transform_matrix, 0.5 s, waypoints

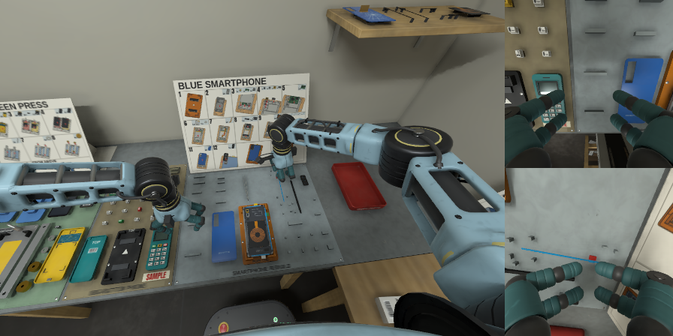R 562 -178 28, 1 -10 -100, 99 17 0, 13, tips 18 -15 109, 19 15 109, -19 15 109, -19 -14 109. L 380 157 75, 0 0 -100, -1 -100 0, 60, tips 19 38 120, 19 -38 120, -19 -38 120, -19 38 120. Base. Head -8 50. Camera 131 -10 601, 63 -8 -77, -13 -99 0
right matrix: -0.170 0.985 0.014 0.562 0.981 0.170 -0.096 -0.178 -0.097 -0.003 -0.995 0.028; gripper: 0.013; thumb: 0.018 -0.015 0.109; index: 0.019 0.015 0.109; middle: -0.019 0.015 0.109; ring: -0.019 -0.014 0.109
left matrix: 1.000 -0.015 0.000 0.380 -0.015 -1.000 0.000 0.157 0.000 0.000 -1.000 0.075; gripper: 0.060; thumb: 0.019 0.038 0.120; index: 0.019 -0.038 0.120; middle: -0.019 -0.038 0.120; ring: -0.019 0.038 0.120
base: 0.000 0.000 0.000
head: -0.131 0.872

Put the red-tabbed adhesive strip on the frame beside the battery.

right matrix: -0.014 1.000 -0.003 0.566 0.994 0.014 -0.110 -0.178 -0.110 -0.004 -0.994 0.025; gripper: 0.014; index: 0.019 0.014 0.109
left matrix: 1.000 -0.015 0.000 0.380 -0.015 -1.000 0.001 0.156 0.000 -0.001 -1.000 0.075; ring: -0.019 0.039 0.120
